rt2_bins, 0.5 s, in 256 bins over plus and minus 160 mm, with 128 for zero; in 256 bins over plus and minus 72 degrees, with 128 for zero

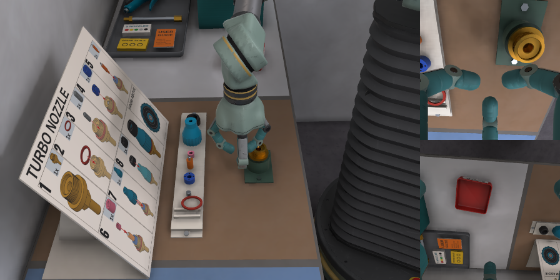R 445 81 1057, 0 0 -100, 0 100 0, 142, tips 0 -82 147, 71 41 147, -71 41 147. L 358 487 855, 0 0 -100, -50 -87 0, 26, tips 0 23 134, 18 -10 133, -18 -10 133. Base. Camera 79 1107 1526, 36 -64 -68, -89 -46 -4

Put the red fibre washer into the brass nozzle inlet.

0 128 128 128 128 128 128 0 128 128 128 128 128 128 128 128 128 158 186 119 128 128 128 165 128 130 128 130 127 128 126 127 129 128 128 128
